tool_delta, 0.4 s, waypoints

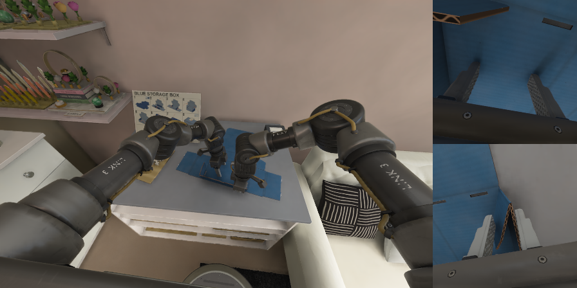R 110 643 362, 5 99 14, -32 15 -94, 30. L 27 678 485, 19 98 -6, 32 0 95, 70. Base. Head 6 45. Camera 694, 0 71 70, 100 0 0

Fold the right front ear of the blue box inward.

R507497502499500500514 L504501517500499500500 B500500500
